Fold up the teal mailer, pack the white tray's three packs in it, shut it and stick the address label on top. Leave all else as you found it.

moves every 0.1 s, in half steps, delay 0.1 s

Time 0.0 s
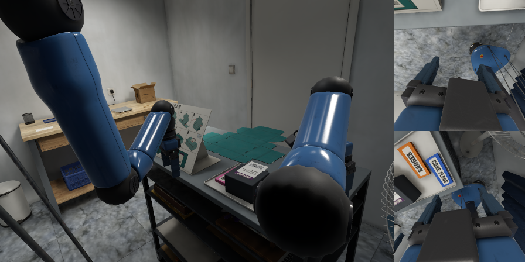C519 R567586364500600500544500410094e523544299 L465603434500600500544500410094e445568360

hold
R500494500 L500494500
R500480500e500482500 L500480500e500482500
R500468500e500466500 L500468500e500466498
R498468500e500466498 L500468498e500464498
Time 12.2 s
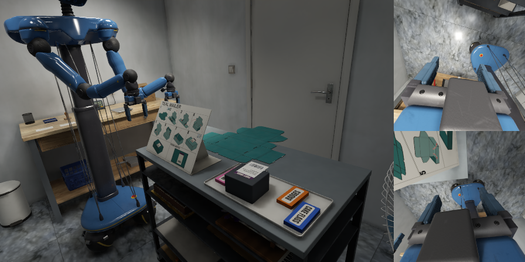C519 R408579549500600500427500432094e333538572 L446597667500600500427500432094e369561665

B501526476
B501523478
B500521481
B500518483
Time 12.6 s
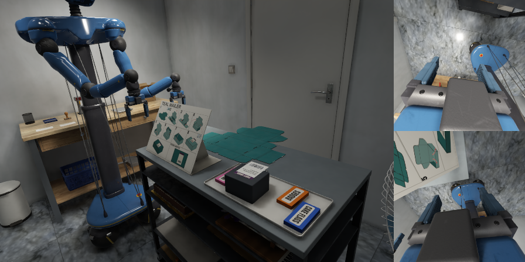C519 R409579548500600500422500438094e336538577 L456597663500600500422500438094e380561667

B500515486
B500511489
B500508492
B500505494
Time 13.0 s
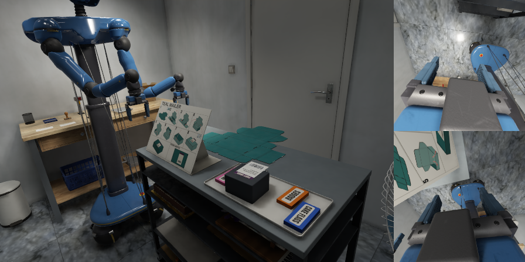C519 R410579548500600500419500441094e339538580 L462597661500600500419500441094e386561668

B500503497
B500505500
B501513501
B502520500
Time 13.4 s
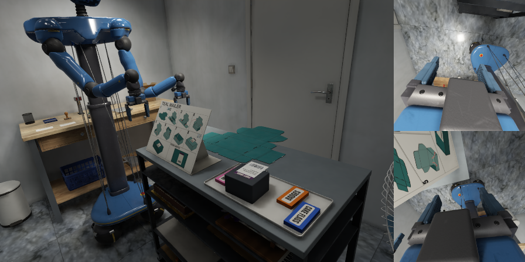C519 R410579548500600500418500442094e340538581 L464596660500600500418500442094e388561668

B502519500
hold
hold
B500500500
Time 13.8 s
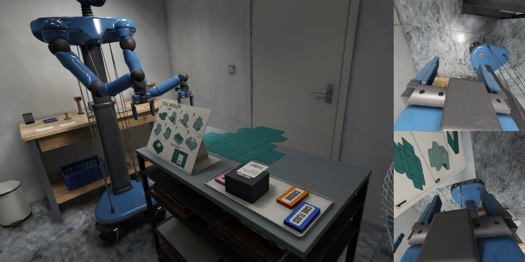C519 R418579553499600500419499442094e346538585 L471597665500600500418500442094e394561672

B500501499
B500503499
B500504500
B501507501
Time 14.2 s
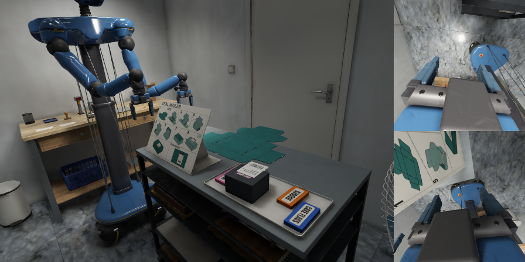C519 R415579551500600500418501442094e346538585 L469596663501600500418501442094e394561672

B501508501
B501508500
B501508500
B501508500
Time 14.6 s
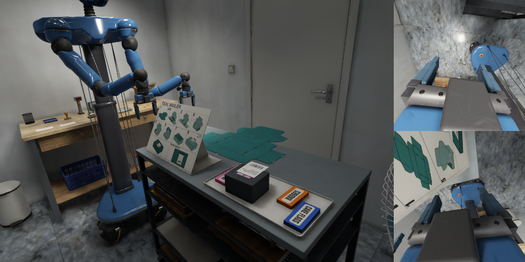C519 R421579554500600500419500442094e349538586 L474597666500600500418500442094e397561673

B501508500
B501509500
B501510500
B500511500
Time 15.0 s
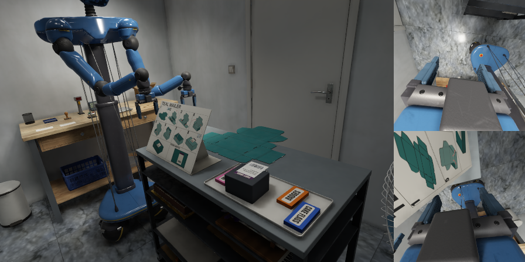C519 R422579555500600500418500442094e352538588 L475596667500600500418500442094e400561675

B500511500
B501510500
B502510500
B501510500
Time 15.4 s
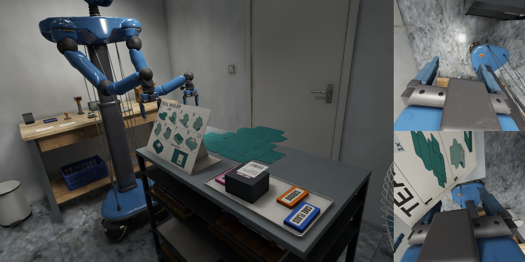C519 R427579558500600500419500442094e356538591 L480597670500600500418500442094e404561678

B501510500
B501509500
B501509500
B500509500
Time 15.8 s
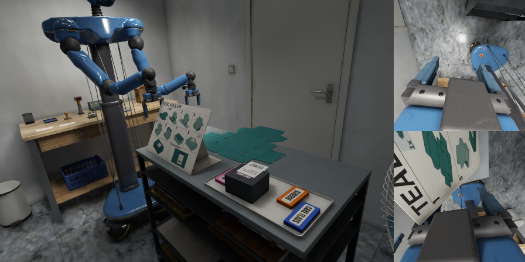C519 R430579560500600500419500442094e360538593 L484596672500600500418500442094e408561680

B500509500
B501508500
B501507500
B501506500
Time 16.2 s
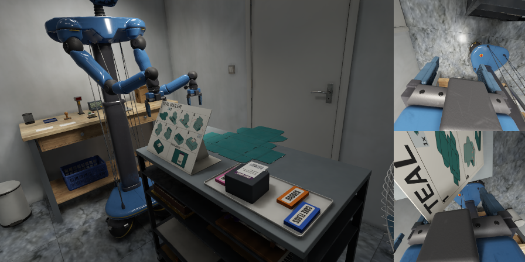C519 R434579562500600500419500442094e363538595 L487596674500600500418500442094e411561682

B500505500
B500504500
B500503500
hold
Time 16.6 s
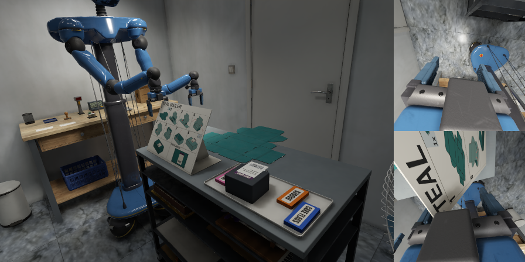C519 R436579563500600500419500442094e365538596 L490597675500600500418500442094e413561683

B500501500
hold
hold
hold
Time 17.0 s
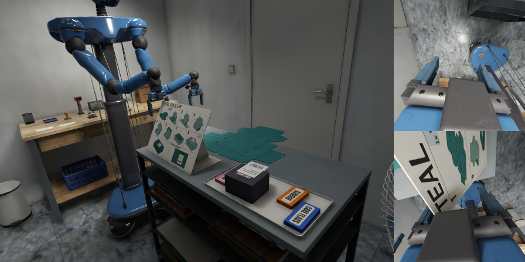C519 R437579564500600500419500442094e366538596 L490596676500600500418500442094e414561683

B501501500
B501502500
B500502500
B500502501
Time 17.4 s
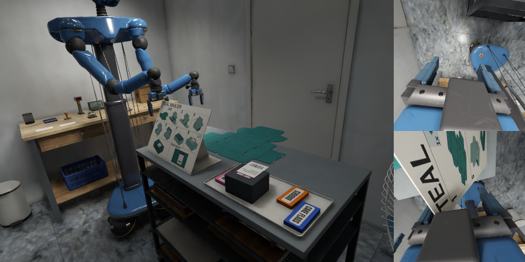C519 R437579564500600500418500442094e366538596 L490596676500600500418500442094e414561683

B500503501
B500503500
B500503499
B500503500
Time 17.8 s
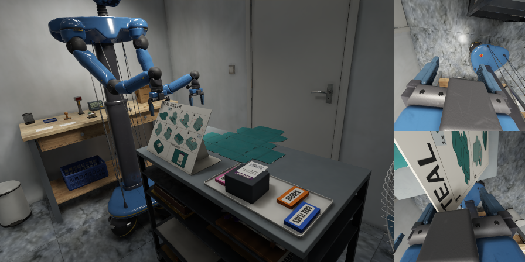C519 R438579564500600500419500442094e367538597 L491596676500600500418500442094e415561684

B500503500
B501504500
B501504500
B500504500
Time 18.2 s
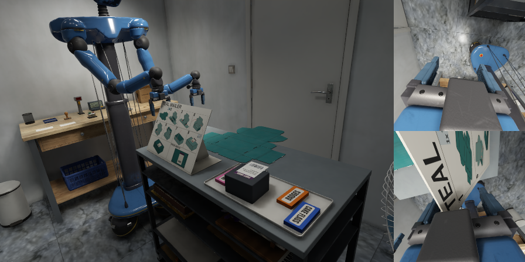C519 R439579565500600500419500442094e368538598 L492596677500600500418500442094e416561685

B500505500
B501505500
B501505500
B500505500
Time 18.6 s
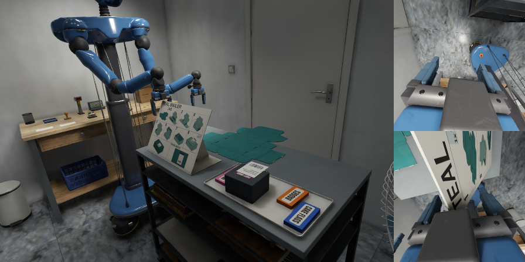C519 R441579566500600500419500442094e370538599 L494596678500600500418500442094e418561686

B500505500
B501505500
B501505500
B500505500
